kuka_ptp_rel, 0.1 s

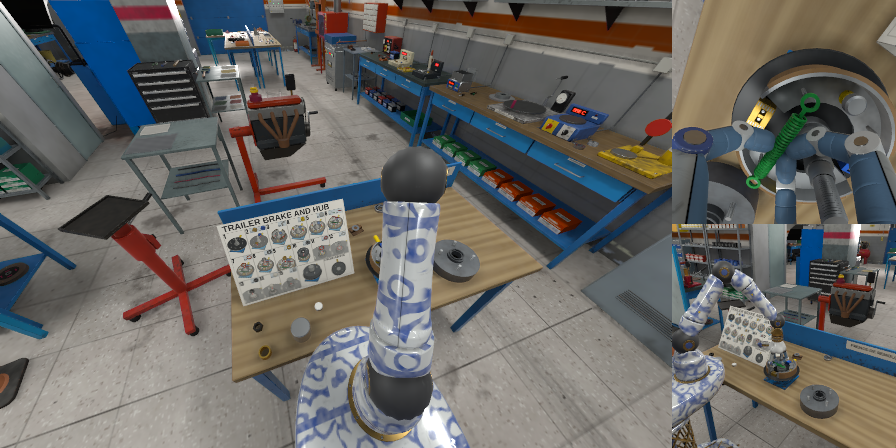R joints 17 32 -22 114 17 39 -51, 400 -238 934, -2 1 -100, 100 2 -2, 8, tips 0 -17 132, 7 6 130, -7 6 130. Torso joints 589. Base. Head -18 46. Camera 17 125 1615, 66 -21 -72, -31 -95 0

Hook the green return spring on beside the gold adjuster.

PTP_REL {A1 0.04, A2 0.03, A3 0.08, A4 0.12, A5 -0.09, A6 -0.29, A7 -0.27}
GRIP(0.0)
